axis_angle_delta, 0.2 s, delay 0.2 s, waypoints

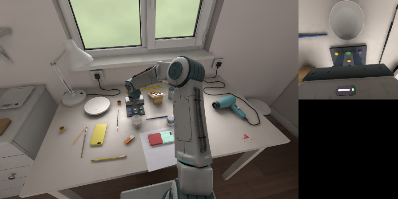R 602 105 771, 0 0 -100, -1 100 0, 28. Base. Head -11 42. Camera 5 134 1421, 72 -14 -67, -20 -98 0

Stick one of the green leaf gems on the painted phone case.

position: 0.0 0.0 0.3; rotation: 0.66 0.72 -0.19 0.1; gripper: 1.4
base: 0.0 0.0 0.0
